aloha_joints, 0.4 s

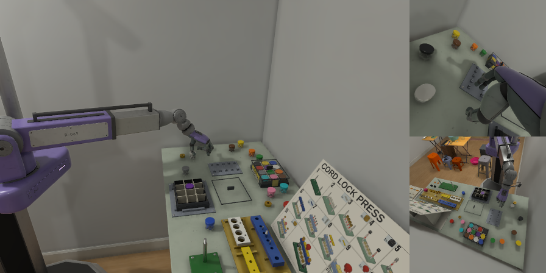R joints -39 86 168 -20 -53 33, 659 446 883, 1 -2 -100, 97 24 1, 53, tips 15 13 122, 24 81 123, 6 82 123, -9 31 78, -18 32 70. Torso joints 632. Base. Camera 823 -731 1539, -11 90 -43, 99 13 1
[-0.683, 1.497, 0.168, -0.353, -0.930, 0.569, 0.57, 0.015, 0.013, 0.122, 0.024, 0.081, 0.123, 0.006, 0.082, 0.123, -0.009, 0.031, 0.078, -0.018, 0.032, 0.070, 0.632, 0.000, 0.000, 0.000]

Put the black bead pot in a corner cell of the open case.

[-0.735, 1.496, 0.232, -0.144, -0.855, 0.228, 0.58, 0.015, 0.013, 0.122, 0.024, 0.082, 0.123, 0.006, 0.082, 0.122, -0.009, 0.031, 0.077, -0.018, 0.032, 0.071, 0.632, 0.000, 0.000, 0.000]
